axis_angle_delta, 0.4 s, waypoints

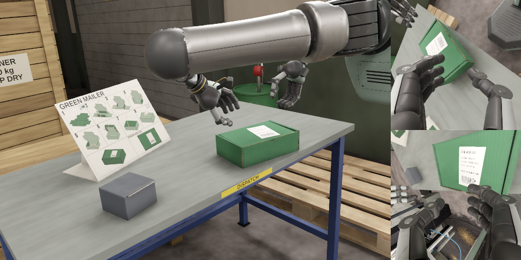R 504 -53 202, 9 63 -77, -12 -76 -64, 40, tips 0 -29 145, 23 29 147, 0 28 146, -23 28 147. L 486 197 206, -4 -68 -73, -54 63 -55, 40, tips 0 29 145, 23 -28 147, 0 -28 147, -23 -28 147. Base. Camera -347 905 541, 78 -54 -33, -59 -80 -8

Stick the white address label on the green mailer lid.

right position: -1.2 -4.9 3.0; rotation: -0.15 0.80 0.57 0.5; gripper: 4.1; thumb: 0.0 -0.1 0.0; index: 0.0 0.0 0.0; middle: 0.0 0.1 0.0; ring: 0.0 0.0 0.0
left position: 0.0 0.1 0.2; rotation: 0.39 0.76 -0.53 0.3; gripper: 4.0; thumb: 0.0 0.0 0.0; index: 0.0 0.0 0.0; middle: 0.0 0.1 0.0; ring: 0.0 0.0 0.0
base: 0.0 0.0 0.0
